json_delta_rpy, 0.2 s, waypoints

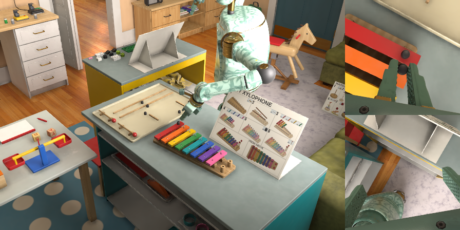R 327 -363 382, 41 -2 -91, -2 -100 1, 110. L 329 529 111, 46 -21 -86, -43 -90 -1, 15. Base. Camera 258 2058 1127, 7 -83 -55, -100 -8 0

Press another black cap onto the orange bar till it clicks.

{"right": {"position": {"x": -0.1, "y": -0.5, "z": 1.1}, "rotation": {"roll": 0.0, "pitch": -0.1, "yaw": -0.2}}, "left": {"position": {"x": -22.3, "y": 22.4, "z": -5.8}, "rotation": {"roll": 0.0, "pitch": 0.4, "yaw": 0.7}, "grip": 0.00}, "base": {"forward": -0.1, "left": 0.0, "turn_left": 0.0}}
